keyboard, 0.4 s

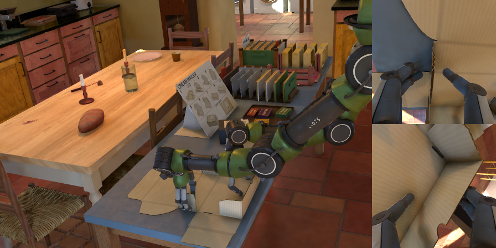R 144 874 1339, 43 88 19, 84 -47 27, 79, tips 0 -48 145, 12 48 147, -12 47 147. L -81 875 1265, 12 99 2, 41 -7 91, 37, tips 0 26 146, 12 -27 147, -12 -29 147. Base. Camera 915, -4 41 91, 99 11 0

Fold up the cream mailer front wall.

R> z29 index 0 -2 0 L> a5 f1 w2 k1 l1 x18 thumb 0 -7 0 index 0 7 0 middle 0 7 0
